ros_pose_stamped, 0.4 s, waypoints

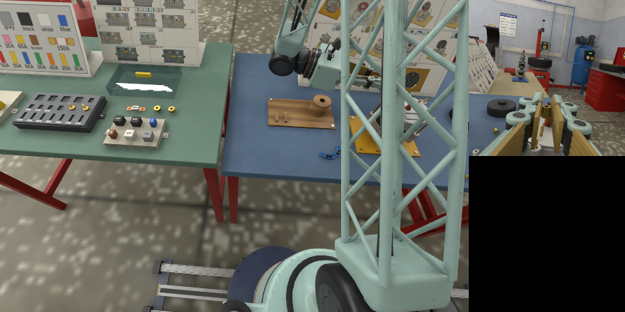R 606 -232 1017, -23 -97 -6, -97 23 -1, 13. Base. Camera 49 215 1443, 53 3 -85, 7 -100 0
pose: {position: {x: 0.6063, y: -0.2320, z: 1.0168}, orientation: {x: 0.450, y: -0.572, z: 0.428, w: 0.537}}
gripper: {position: 0.0132}
base: {forward: 0.0000, left: 0.0000, turn_left: 0.000}

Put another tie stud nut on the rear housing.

pose: {position: {x: 0.6140, y: -0.2318, z: 0.9847}, orientation: {x: 0.454, y: -0.542, z: 0.457, w: 0.540}}
gripper: {position: 0.0000}
base: {forward: 0.0000, left: -0.0001, turn_left: 0.000}
